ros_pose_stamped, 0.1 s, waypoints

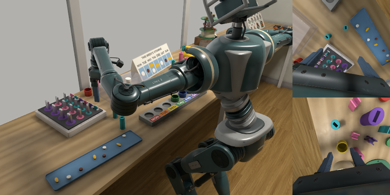R 339 -455 82, 0 0 -100, 94 33 0, 54. L 328 475 181, 1 0 -100, -64 77 -1, 110. Base. Camera -516 896 685, 68 -54 -50, -62 -79 0
right_pose: {position: {x: 0.3390, y: -0.4548, z: 0.0821}, orientation: {x: 0.577, y: 0.817, z: -0.001, w: 0.000}}
right_gripper: {position: 0.0544}
left_pose: {position: {x: 0.3282, y: 0.4750, z: 0.1813}, orientation: {x: -0.341, y: 0.940, z: -0.002, w: 0.002}}
left_gripper: {position: 0.1100}
base: {forward: 0.0000, left: 0.0000, turn_left: 0.000}

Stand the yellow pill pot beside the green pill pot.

right_pose: {position: {x: 0.3423, y: -0.4531, z: 0.0576}, orientation: {x: 0.577, y: 0.817, z: -0.001, w: 0.000}}
left_pose: {position: {x: 0.3283, y: 0.4751, z: 0.1817}, orientation: {x: -0.340, y: 0.941, z: -0.003, w: -0.001}}
base: {forward: 0.0007, left: -0.0004, turn_left: 0.000}
